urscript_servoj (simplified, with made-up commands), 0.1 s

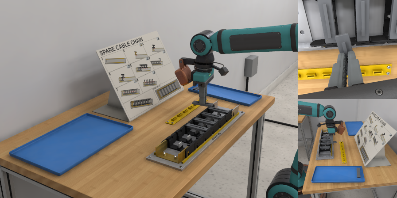R joints -16 -23 123 -1 80 -6, 404 98 930, 0 -1 -100, -38 92 -1, 5. Camera -521 1189 1504, 70 -61 -37, -67 -75 -2
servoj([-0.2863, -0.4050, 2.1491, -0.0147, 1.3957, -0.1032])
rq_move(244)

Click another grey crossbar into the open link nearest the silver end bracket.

servoj([-0.4727, -0.4200, 2.1596, -0.0011, 1.4029, 0.1330])
rq_move(255)
